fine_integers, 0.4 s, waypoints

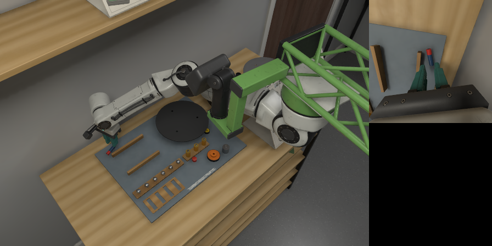R 838 424 60, 0 0 -100, 88 48 0, 22. Base. Camera 13 557 1120, 55 -32 -77, -52 -85 -1
83796,42443,6036,15951,27030,23,2245,0,0,0

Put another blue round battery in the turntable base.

84018,42468,4891,15836,27100,21,2245,-17,-40,-1
